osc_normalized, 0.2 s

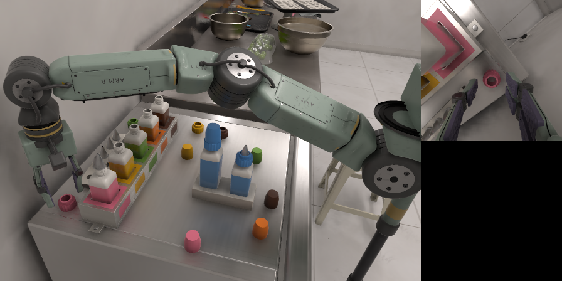R 872 193 51, 0 0 -100, 64 77 0, 49. Base. Camera 466 581 538, 19 -79 -58, -96 -26 5

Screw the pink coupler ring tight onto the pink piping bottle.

[-0.001, 0.001, -0.093, 0.000, 0.000, 0.000, 0.18, 0.000, 0.000, 0.000]
